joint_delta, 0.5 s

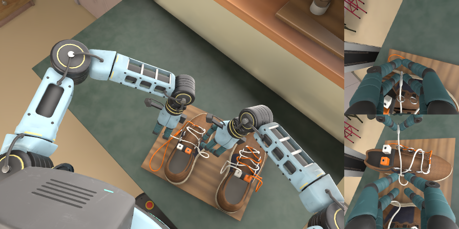R joints 75 42 -91 99 -74 70 -135, 405 -66 149, -29 42 -86, 96 15 -25, 10, tips 19 -13 131, 19 13 131, -19 13 131, -19 -13 131. L joints 95 20 -117 93 -68 85 77, 370 99 143, -40 21 -89, 91 22 -35, 0, tips 18 7 131, 19 -6 130, -19 -10 131, -19 9 131. Torso joints 778. Base. Camera 149 -127 1025, 31 23 -92, 48 -88 -6

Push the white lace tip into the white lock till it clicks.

R565523558536546542585506t500497500i500503500m500503500r500497500 L603613524662446490481500t500499500i500502499m500505498r500495498 B500500500
